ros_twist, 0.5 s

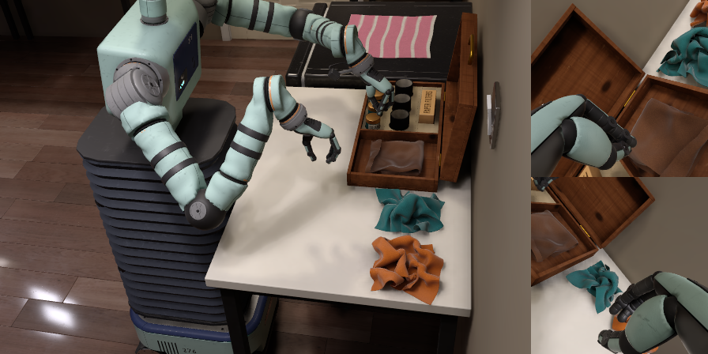R 480 -222 184, 1 0 -100, 100 9 1, 21, tips 13 23 104, 18 56 105, 3 56 105. L 589 37 144, 0 0 -100, -97 26 0, 0, tips 11 -39 102, 20 -40 105, 3 -40 104. Base. Camera 702 -1385 1087, -23 75 -62, 97 22 -10

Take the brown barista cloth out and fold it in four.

right_twist: {linear: {x: 0.000, y: 0.000, z: 0.000}, angular: {x: 0.00, y: 0.00, z: 0.00}}
right_gripper: {position: 0.020}
right_thumb: {thumb_x: 0.000, thumb_y: 0.000, thumb_z: 0.000}
right_index: {index_x: 0.000, index_y: 0.000, index_z: 0.000}
right_middle: {middle_x: 0.000, middle_y: 0.000, middle_z: 0.000}
left_twist: {linear: {x: -0.003, y: 0.005, z: -0.032}, angular: {x: 0.00, y: 0.00, z: -0.03}}
left_gripper: {position: 0.005}
left_thumb: {thumb_x: -0.002, thumb_y: 0.023, thumb_z: 0.003}
left_index: {index_x: 0.003, index_y: -0.019, index_z: 0.005}
left_middle: {middle_x: -0.003, middle_y: -0.016, middle_z: 0.003}
cmd_vel: {linear: {x: 0.000, y: 0.000}, angular: {z: 0.000}}
